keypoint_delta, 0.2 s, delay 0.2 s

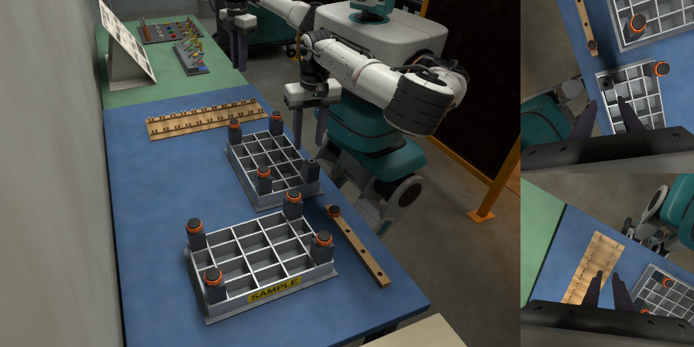R -69 493 1134, 0 100 -1, 65 -1 -76, 24. L 125 552 783, 1 100 0, -97 1 -24, 48. Base. Camera 687, 0 64 76, 100 0 0

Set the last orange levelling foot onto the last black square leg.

R500500500500500500500500500 L523502447531500458469500542 B500500500
